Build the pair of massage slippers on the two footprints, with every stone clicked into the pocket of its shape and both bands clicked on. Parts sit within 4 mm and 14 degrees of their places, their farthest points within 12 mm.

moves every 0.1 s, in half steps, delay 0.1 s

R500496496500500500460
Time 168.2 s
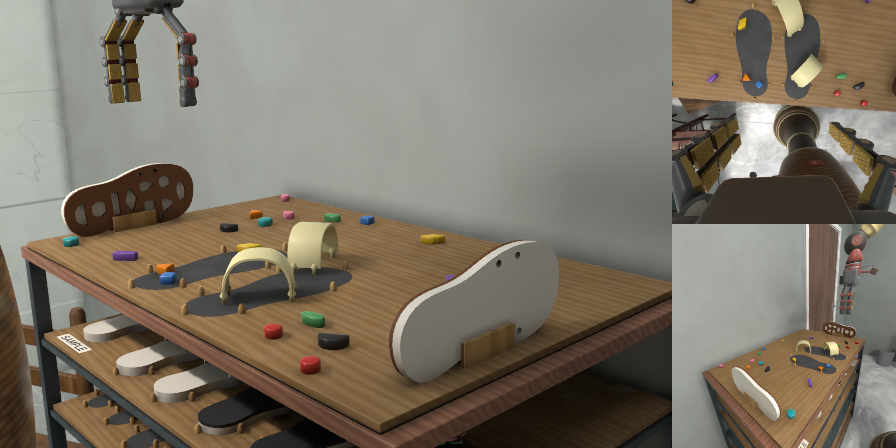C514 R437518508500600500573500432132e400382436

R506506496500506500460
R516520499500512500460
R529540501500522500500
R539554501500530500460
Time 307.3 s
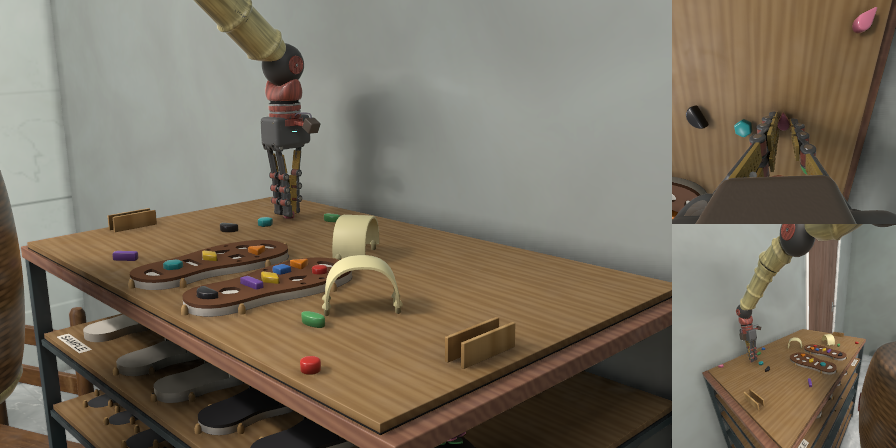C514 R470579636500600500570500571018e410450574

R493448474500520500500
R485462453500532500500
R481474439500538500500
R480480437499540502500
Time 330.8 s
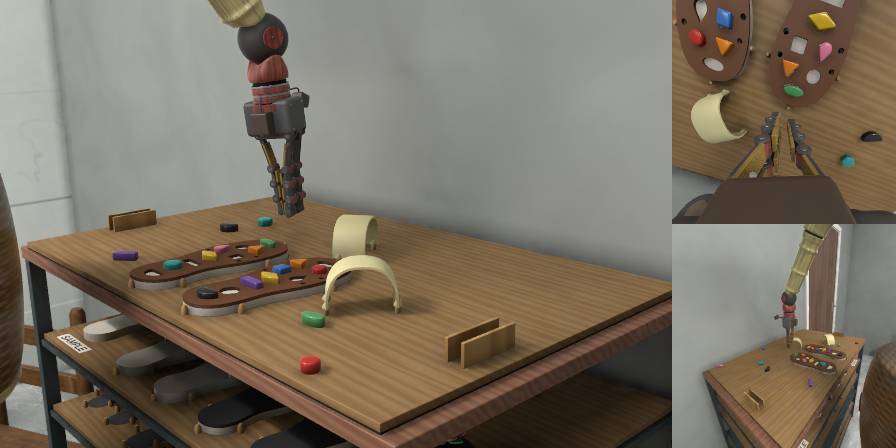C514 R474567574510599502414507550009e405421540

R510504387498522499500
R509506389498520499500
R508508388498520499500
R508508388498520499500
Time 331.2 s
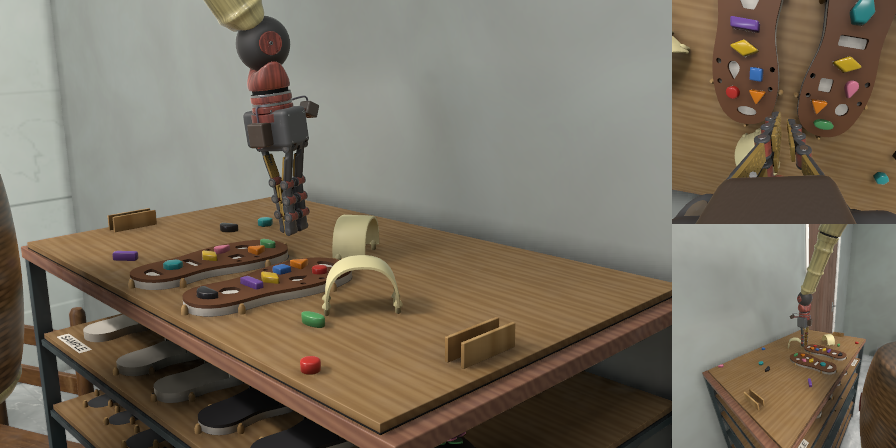C514 R477568551510599501422508562009e407419529

R509508391498520499500
R508510397497520501500
R505512416497516501500
R504512437498512499500
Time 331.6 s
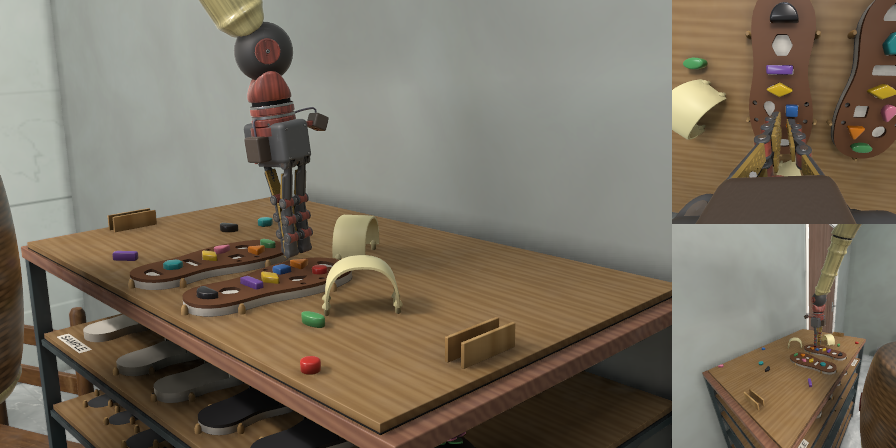C514 R479571529510600499432507573009e409419519

R501506465498508499500
R499502484
hold
hold
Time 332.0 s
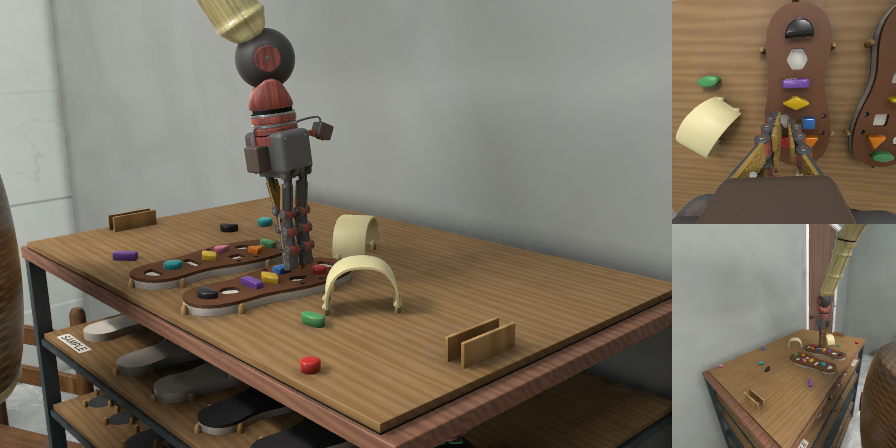C514 R479573523510600498435508576009e410420514

hold
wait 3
R496496503
hold
hold
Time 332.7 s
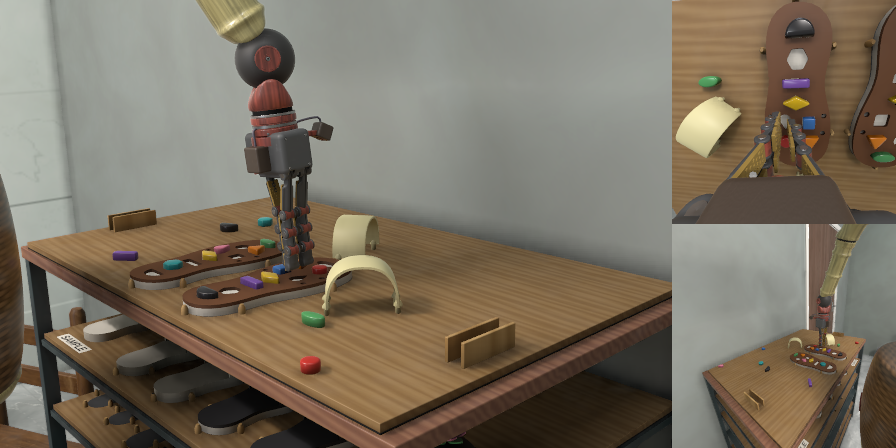C514 R479573523510599498435508576009e410420515

hold
R496482509501494498500
R494470522501488498522
R493472537498476499500
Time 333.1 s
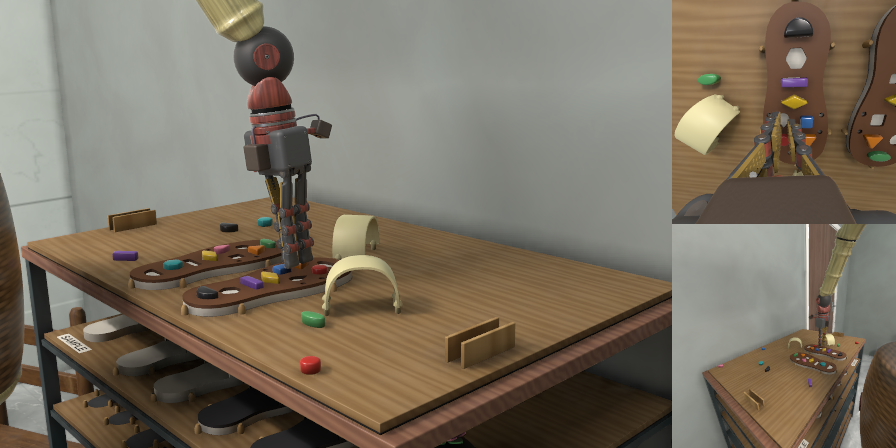C514 R479571524511599499433508574009e410420515

R493488547496466498500
R493496555496460498500
R493496555496460498500
R493494555499460497500
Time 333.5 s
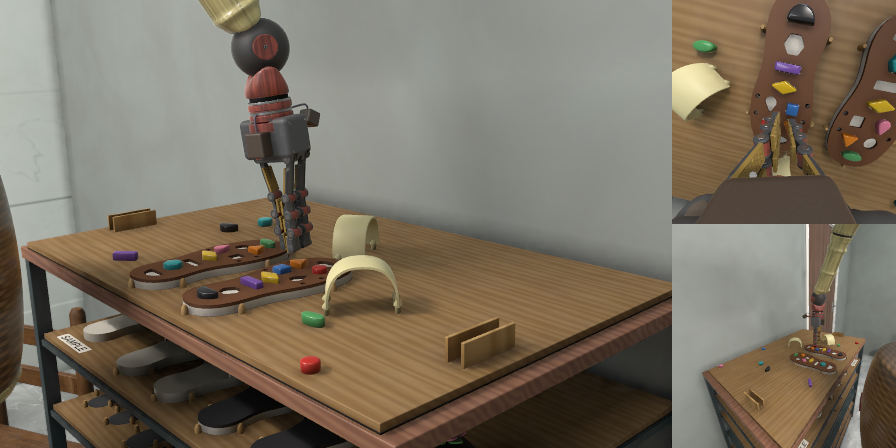C514 R478569534512599499418511556014e408418519

R492494554499460497500
R492492554499460497500
R492492554496460498500
R493494555496460498500
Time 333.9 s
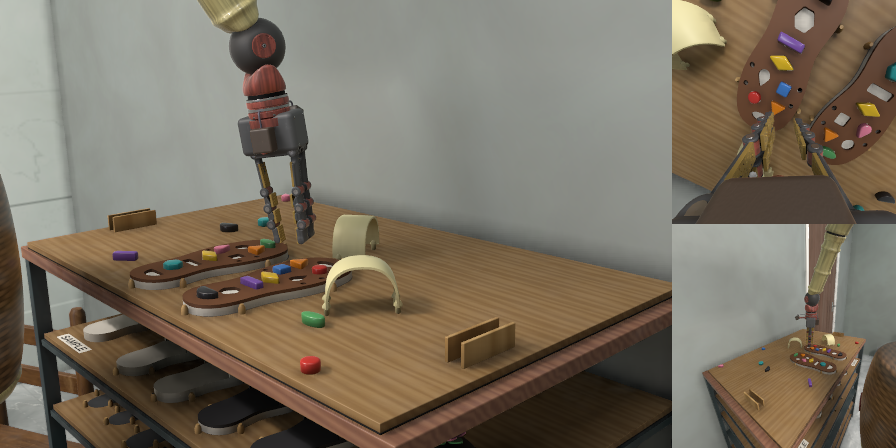C514 R477569545514599501405513530031e407418524

R493494555499460497500
R492494554499460497500
R493494552499460497500
R492494554498460499500
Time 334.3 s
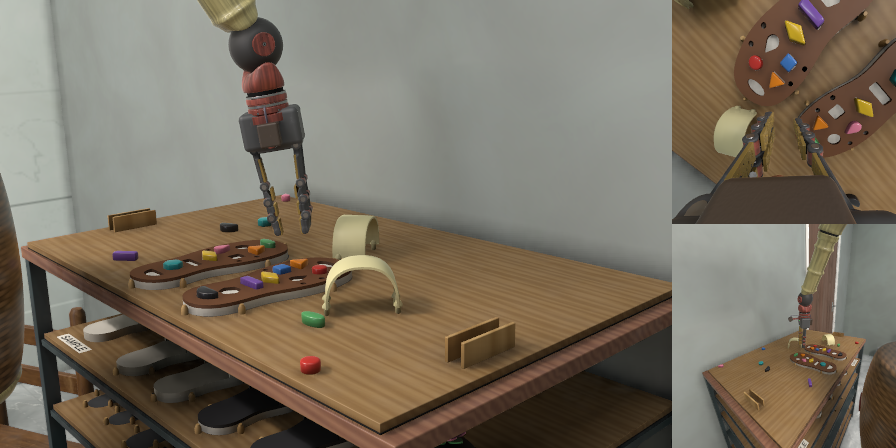C514 R476568557515599502401515501031e406418529

R492494554498460499500
R492494554497460496500
R493494555497460496500
R493494555499460497500
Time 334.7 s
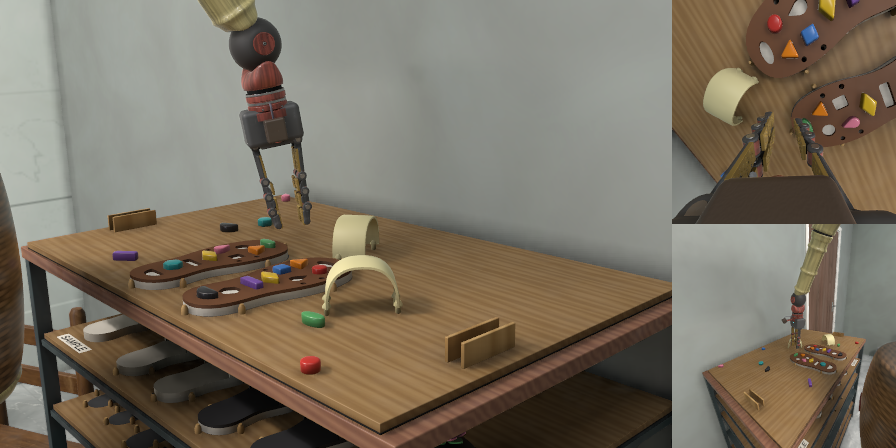C514 R475568568515599505405516473031e405419535

R492494554498458499500
R492494554498460499500
R493494555497460496500
R493494555497460496500
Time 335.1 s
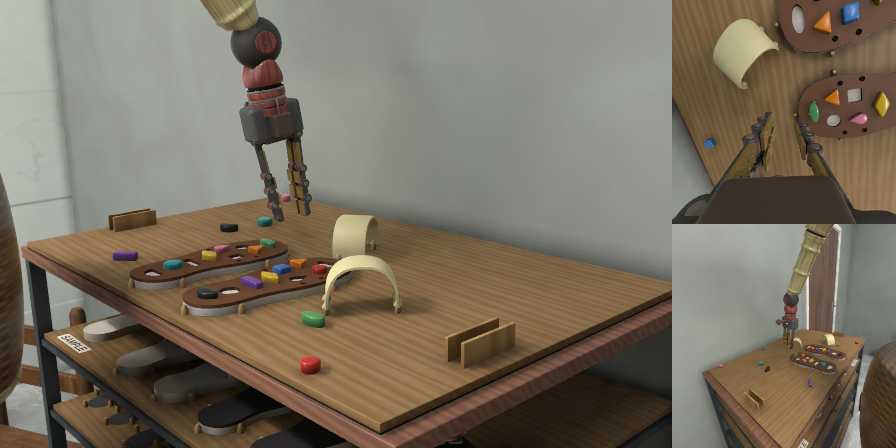C514 R474567579514599507417516447031e405420540

R492494554499460497500
R493494552499460497500
R493496552498460499500
R493496552498460499500
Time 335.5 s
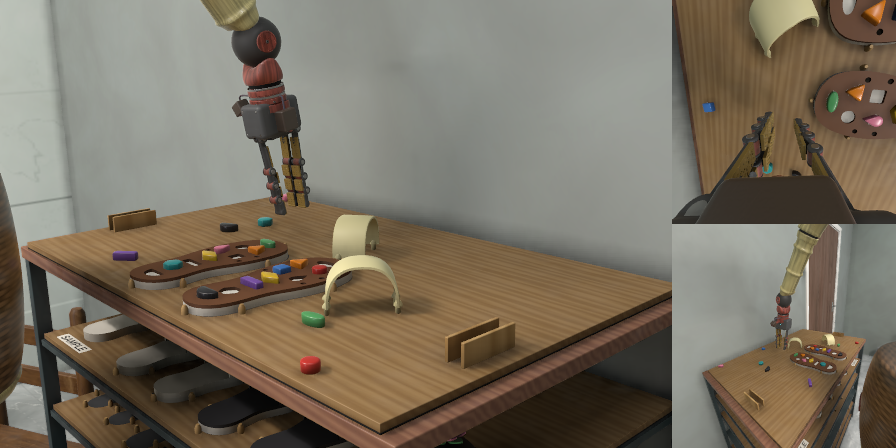C514 R473567590514599509436516425031e404421545

R493496555499460497500
R493496555497460496500
R492496554497460496500
R493496552498460499500
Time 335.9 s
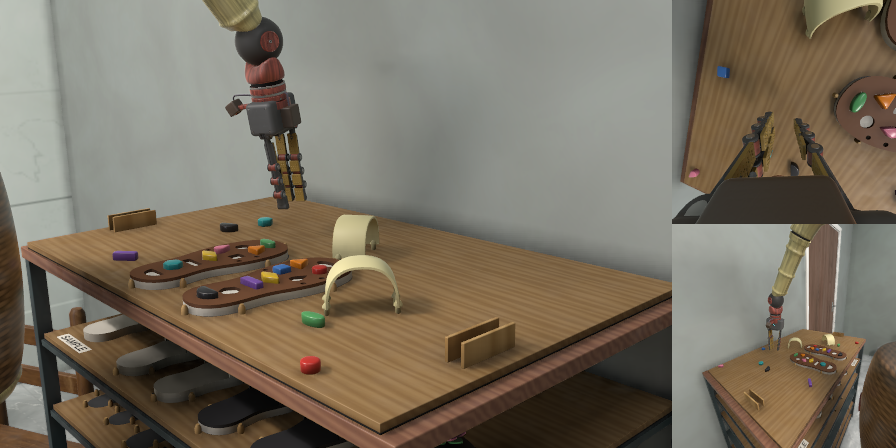C514 R472567602513599510461515409031e404423550

R493496552498460499500
R494496553499460497500
R494498553499460497500
R493498552499460497500
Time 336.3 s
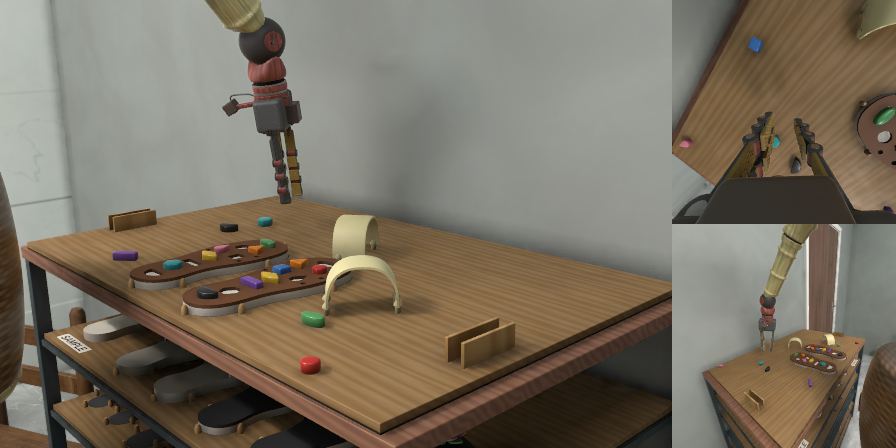C514 R471567613511599512488513402031e404426555

R493498552497460496500
R494498553497458496500
R494498553498458499500
R493500550498460499500
